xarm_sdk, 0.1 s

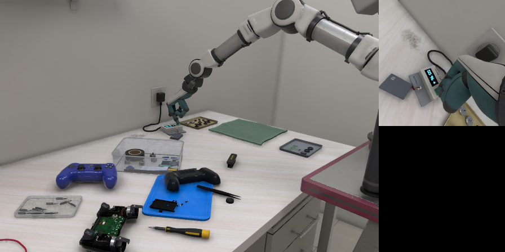R 1033 35 38, -13 -6 -99, 89 43 -14, 0, tips 21 44 80, 18 46 124, 6 44 74, -10 40 66. Camera 69 891 427, 69 -66 -30, -68 -73 4
arm.set_servo_cartesian([1033.4, 35.3, 38.3, -171.9, 0.1, 115.8])
arm.set_gripper_position(0)
arm.move_thumb(20.9, 44.4, 80.4)
arm.move_index(17.8, 45.7, 123.8)
arm.move_middle(6.0, 43.9, 74.4)
arm.move_ring(-10.0, 40.3, 66.3)

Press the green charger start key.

arm.set_servo_cartesian([1032.1, 34.6, 33.2, -171.7, 0.1, 115.8])
arm.move_thumb(21.5, 44.3, 80.2)
arm.move_index(17.8, 46.7, 123.8)
arm.move_middle(5.9, 43.7, 74.7)
arm.move_ring(-9.9, 40.3, 66.2)
